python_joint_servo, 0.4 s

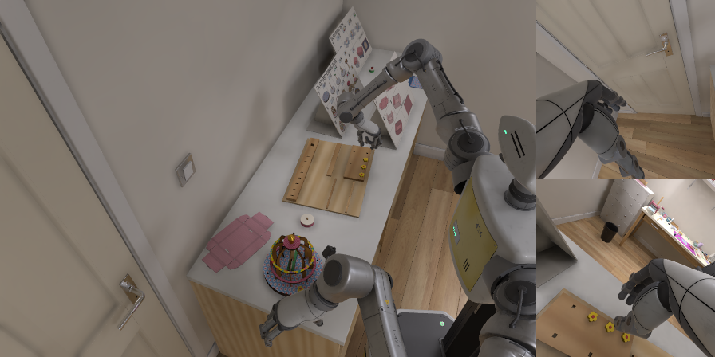R joints 83 100 -128 98 115 -77 -169, 289 -680 141, 3 -1 -100, -97 25 -3, 27, tips 15 29 134, 26 72 135, 7 72 136, -11 44 71. L joints 70 72 -50 137 65 -100 92, 569 248 414, 0 0 -100, -96 -29 0, 104, tips 9 10 133, 25 -112 135, 6 -113 135, -11 -113 131. Torso joints 803. Base. Camera 531 625 1310, 11 -68 -73, -99 -8 -7
right.servo_j([1.455, 1.740, -2.237, 1.708, 2.006, -1.346, -2.948])
right.gripper.move(0.027)
right.move_thumb(0.015, 0.029, 0.134)
right.move_index(0.026, 0.072, 0.135)
right.move_middle(0.007, 0.072, 0.136)
right.move_ring(-0.011, 0.044, 0.071)
left.servo_j([1.223, 1.252, -0.876, 2.386, 1.132, -1.754, 1.608])
left.gripper.move(0.104)
left.move_thumb(0.009, 0.010, 0.133)
left.move_index(0.025, -0.112, 0.135)
left.move_middle(0.006, -0.113, 0.135)
left.move_ring(-0.011, -0.113, 0.131)
torso.move(0.803)
base.move(0.000, 0.000, 0.000)

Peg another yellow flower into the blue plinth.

right.servo_j([1.177, 1.631, -2.081, 1.631, 2.011, -1.212, -2.956])
right.gripper.move(0.028)
right.move_middle(0.007, 0.073, 0.136)
right.move_ring(-0.011, 0.044, 0.070)
left.servo_j([1.223, 1.253, -0.875, 2.386, 1.133, -1.753, 1.608])
